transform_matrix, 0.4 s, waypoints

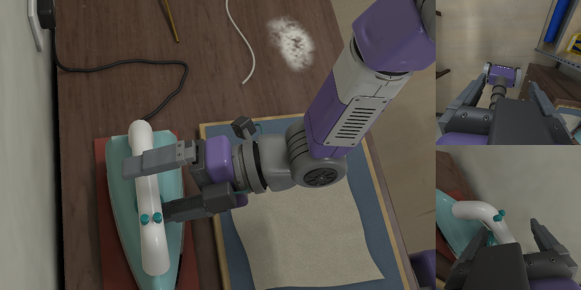R 33 -756 149, -5 -94 -33, -19 -31 93, 93. L 457 -21 245, 0 0 -100, 0 -100 0, 94. Camera 483 -757 984, -52 10 -85, 14 99 3
right matrix: 0.980 -0.191 -0.047 0.033 -0.106 -0.312 -0.944 -0.756 0.166 0.931 -0.326 0.149; gripper: 0.093
left matrix: 1.000 0.000 0.000 0.457 0.000 -1.000 0.000 -0.021 0.000 0.000 -1.000 0.245; gripper: 0.094

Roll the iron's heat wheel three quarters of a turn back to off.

right matrix: 0.980 -0.191 -0.051 0.017 -0.113 -0.327 -0.938 -0.748 0.163 0.926 -0.342 0.144; gripper: 0.094
left matrix: 1.000 0.000 0.000 0.457 0.000 -1.000 0.000 -0.022 0.000 0.000 -1.000 0.245
